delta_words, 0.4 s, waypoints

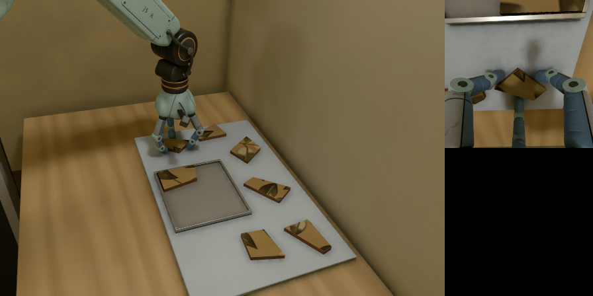R -83 554 773, 0 100 0, -98 0 18, 57, tips 0 -36 147, 32 18 146, -31 18 147. Base. Camera 580, 3 59 81, 100 -6 0

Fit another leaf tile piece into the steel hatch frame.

R down 2 tipaway 0 close 23t500512500i490494500m510494500 B500500500
